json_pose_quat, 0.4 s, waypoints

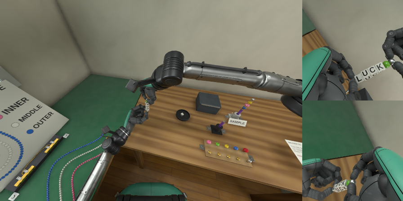R 452 17 963, -1 2 -100, 86 51 0, 1, tips 17 34 106, 19 56 108, 6 44 67, -10 42 60, -21 40 54. L 451 12 892, 26 -95 19, -97 -26 0, 0, tips 17 -37 106, 19 -55 108, 7 -44 67, -10 -42 60, -22 -41 54. Base. Head 0 38. Camera 147 -1 1280, 69 0 -72, 0 -100 0
{"right": {"position": [0.452, 0.017, 0.963], "rotation": [0.007, -0.494, -0.870, -0.006], "gripper": 0.001, "thumb": [0.017, 0.034, 0.106], "index": [0.019, 0.056, 0.108], "middle": [0.006, 0.044, 0.067], "ring": [-0.010, 0.042, 0.060], "little": [-0.021, 0.040, 0.054]}, "left": {"position": [0.451, 0.012, 0.892], "rotation": [0.471, 0.506, -0.386, 0.611], "gripper": 0.000, "thumb": [0.017, -0.037, 0.106], "index": [0.019, -0.055, 0.108], "middle": [0.007, -0.044, 0.067], "ring": [-0.010, -0.042, 0.060], "little": [-0.022, -0.041, 0.054]}, "base": [0.000, 0.000, 0.000], "head": [0.001, 0.663]}

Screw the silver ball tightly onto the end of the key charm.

{"right": {"rotation": [0.009, -0.817, -0.577, -0.007], "gripper": 0.000, "thumb": [0.018, 0.037, 0.105], "index": [0.019, 0.051, 0.105], "middle": [0.006, 0.045, 0.066], "ring": [-0.010, 0.042, 0.059], "little": [-0.022, 0.040, 0.054]}, "left": {"position": [0.452, 0.012, 0.892], "thumb": [0.018, -0.040, 0.104], "index": [0.019, -0.053, 0.107], "middle": [0.007, -0.044, 0.066], "ring": [-0.010, -0.042, 0.059]}}
